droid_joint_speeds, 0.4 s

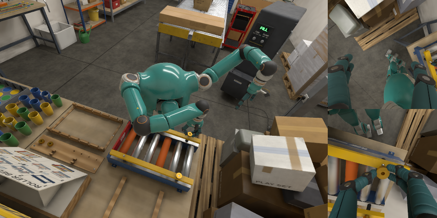R joints 105 20 -65 102 -85 98 -155, 320 93 166, 1 -1 -100, 19 98 -1, 21, tips 0 -20 145, 12 17 146, -12 19 146. L joints 62 133 -28 117 -47 99 -43, 253 418 337, 0 0 -100, 45 -89 0, 126, tips 0 75 145, 12 -74 147, -12 -74 147. Torso joints 469. Base. Camera 769 -264 930, -64 23 -73, 21 97 12

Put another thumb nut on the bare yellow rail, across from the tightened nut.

[-0.03, -0.02, -0.03, 0.02, -0.04, -0.03, 0.02, 0.95, 0.000, 0.000, 0.000, 0.000, 0.000, 0.000, 0.000, 0.000, 0.000, 0.00, 0.00, 0.00, 0.00, 0.00, 0.00, 0.00, 0.00, 0.000, 0.000, 0.000, 0.000, 0.000, 0.000, 0.000, 0.000, 0.000, 0.000, 0.000, 0.000, 0.000]
